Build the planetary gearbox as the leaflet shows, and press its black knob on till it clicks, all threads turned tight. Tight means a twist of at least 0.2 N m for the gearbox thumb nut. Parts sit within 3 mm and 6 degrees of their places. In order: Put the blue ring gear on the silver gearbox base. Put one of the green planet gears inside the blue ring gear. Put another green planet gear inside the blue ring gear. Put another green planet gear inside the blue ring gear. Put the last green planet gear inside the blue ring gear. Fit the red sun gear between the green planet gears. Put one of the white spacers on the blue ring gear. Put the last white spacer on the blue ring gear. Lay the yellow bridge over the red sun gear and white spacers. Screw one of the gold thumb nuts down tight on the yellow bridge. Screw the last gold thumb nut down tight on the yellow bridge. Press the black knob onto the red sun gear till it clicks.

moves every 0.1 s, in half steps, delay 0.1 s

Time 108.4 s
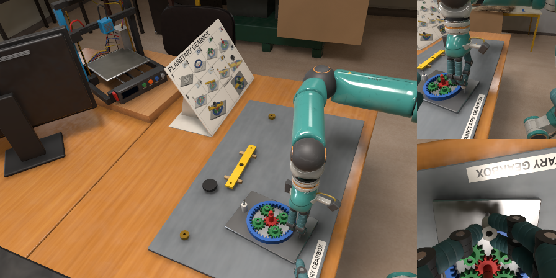C541 R534694384499600498444498417004t500488645i512510646m488510647e558638455 L539655327523527594597505475126t500575645i512426647m488426647e570695248

R500510500
R500512500
R500512500
R500510500
R500510500
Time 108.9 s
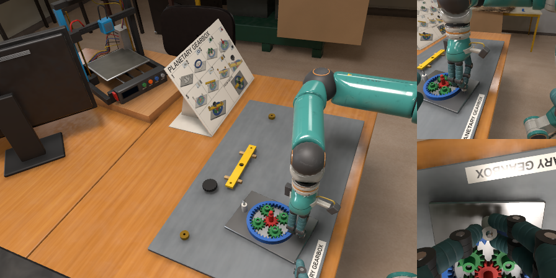C541 R534697384499600498444498417004t500488645i512510646m488510647e558639455 L539655327523527594597505475126t500575645i512426647m488426647e570695248

R500510500
R500512500
R500512500
R500510500
hold
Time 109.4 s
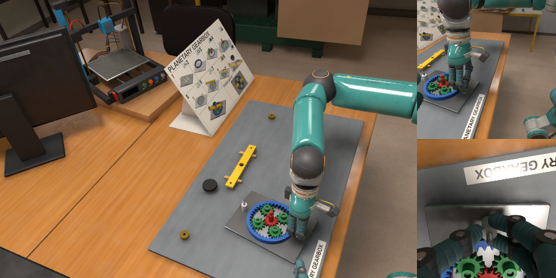C541 R534699384499600498444498417004t500488645i512510646m488510647e558641455 L539655327523527594597505475126t500575645i512426647m488426647e570695248

R500502500
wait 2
Rt500504498i500497499m500497499
Rt500500501i500500501m500500501
R500500500500498500500t500498500i500502500m500502500
Rt500497500i500503500m500503500
R500498500t500496499i500504499m500504499
R500494500t500492500i500509500m500508500
R500478500t500486500i500516500m500515500
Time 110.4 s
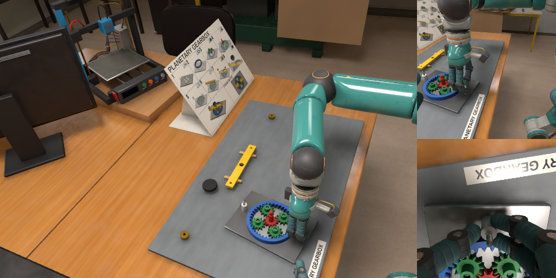C541 R534699384499600498445498416012t500485645i512513646m488514647e558641455 L539655327523527594597505475126t500575645i512426647m488426647e570695248

R499460502i500514500
R490444517500502500500
R484440533499508502500t500496500i500504500
R481458544496530507500
R481480551493552514500e538480550
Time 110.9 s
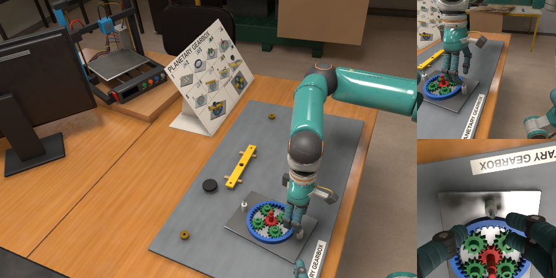C541 R532687388497600498441496419039t500471646i512528647m488528647e561634460 L539655327523527594597505475126t500575645i512426647m488426647e570695248

R473494563491564519500
R466498575491568519500
R464502582491568519500
R464500582493566519500
R464500582493566519500
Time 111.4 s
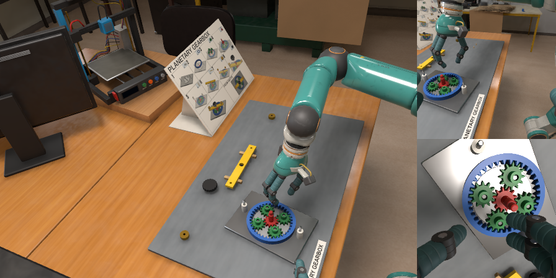C541 R523686407478598497408479467040t500471646i512528647m488528647e575633474 L539655327523527594597505475126t500575645i512426647m488426647e570695248

R464500582491566519500
R465502578491566519500
R468502573493564519500e530494521
R470502566493560519500
R471504562493552514500
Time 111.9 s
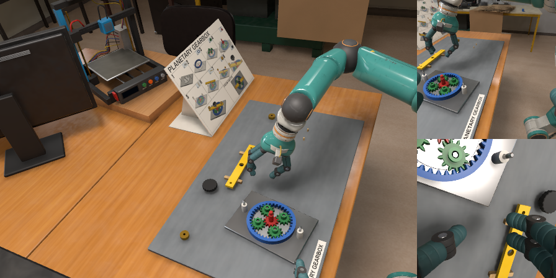C541 R515686426464593506409464520040t500471646i512528647m488528647e583633480 L539655327523527594597505475126t500575645i512426647m488426647e570695248

R472508564496532509500
R470508564
R475508554
R483506536
R492504517
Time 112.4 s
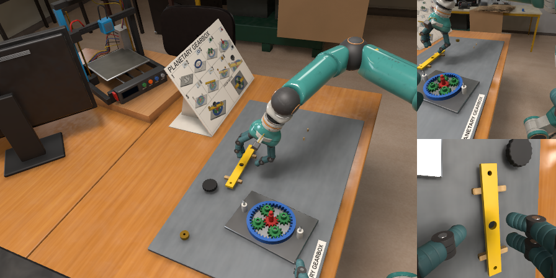C541 R507688444460591513420458543040t500471646i512528647m488528647e588633483 L539655327523527594597505475126t500575645i512426647m488426647e570695248

hold
hold
R497508505498500492500
R492514508494500485500
R489522511492500479500
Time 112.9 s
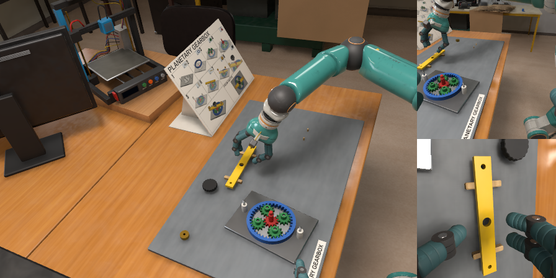C541 R506689446463592512419462544040t500471646i512528647m488528647e587634483 L539655327523527594597505475126t500575645i512426647m488426647e570695248

R486526516493500473500
R482530519491500467500
R482532519489500466500
R486528516490500470500
R490522511491502475500
